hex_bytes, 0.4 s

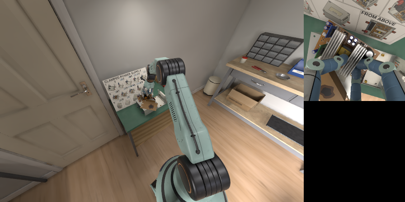R -41 634 701, -18 98 10, 91 13 38, 10, tips 0 -20 146, 6 8 142, -5 7 143. Base. Camera 769, 0 73 68, 100 0 0

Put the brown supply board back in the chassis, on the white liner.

7FC7FF7BD7FA7FF81AFFF8008087F48008008007EC7EB80E800800800
